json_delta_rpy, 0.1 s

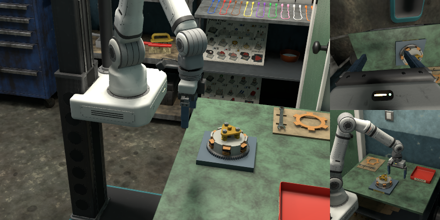R 359 -322 232, 0 0 -100, -1 100 0, 110. Base. Camera 573 -1458 890, -21 85 -49, 97 25 1

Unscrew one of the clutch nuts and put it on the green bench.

{"base": {"forward": 0.0, "left": -0.2, "turn_left": 0.1}}
